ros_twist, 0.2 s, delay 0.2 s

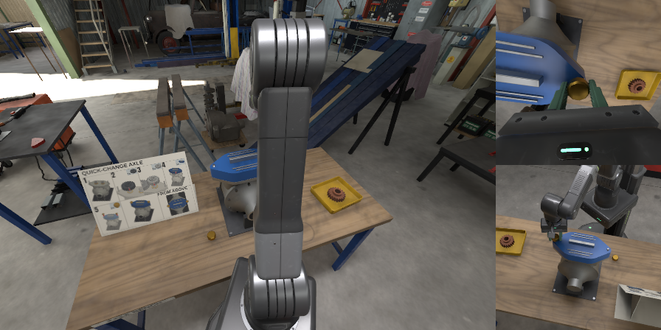R 545 89 310, 0 0 -100, 74 -67 0, 37. Camera -87 23 793, 72 20 -67, 27 -96 0

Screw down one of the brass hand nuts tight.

twist: {linear: {x: 0.000, y: 0.000, z: 0.000}, angular: {x: 0.00, y: 0.00, z: 0.00}}
gripper: {position: 0.052}
